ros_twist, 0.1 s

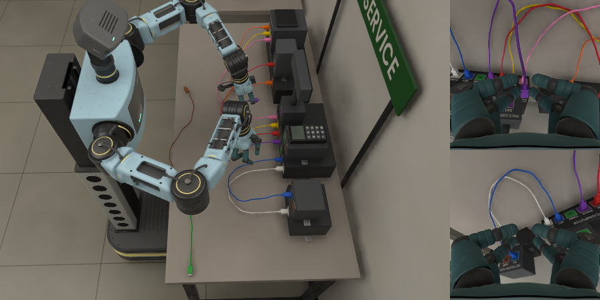R 490 -127 179, 24 -13 -96, 52 85 1, 17, tips 19 -17 109, 19 17 109, -19 22 131, -19 -21 131. L 501 133 164, 25 4 -97, -13 99 0, 17, tips 19 17 109, 19 -16 109, -19 -14 129, -19 13 130. Base. Camera 382 -783 1270, 2 53 -85, 100 -3 1

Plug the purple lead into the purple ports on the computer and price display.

right_twist: {linear: {x: -0.115, y: -0.244, z: 0.020}, angular: {x: -0.02, y: 0.01, z: -0.72}}
right_gripper: {position: 0.018}
right_thumb: {thumb_x: 0.000, thumb_y: 0.000, thumb_z: 0.000}
right_index: {index_x: 0.000, index_y: 0.000, index_z: 0.000}
right_middle: {middle_x: 0.000, middle_y: 0.000, middle_z: 0.000}
right_ring: {ring_x: 0.000, ring_y: 0.000, ring_z: 0.000}
left_twist: {linear: {x: 0.054, y: -0.070, z: -0.035}, angular: {x: -0.01, y: 0.01, z: -0.33}}
left_gripper: {position: 0.017}
left_thumb: {thumb_x: 0.000, thumb_y: 0.000, thumb_z: 0.000}
left_index: {index_x: 0.000, index_y: 0.000, index_z: 0.000}
left_middle: {middle_x: 0.000, middle_y: 0.000, middle_z: 0.000}
left_ring: {ring_x: 0.000, ring_y: 0.000, ring_z: 0.000}
cmd_vel: {linear: {x: 0.000, y: 0.000}, angular: {z: 0.00}}
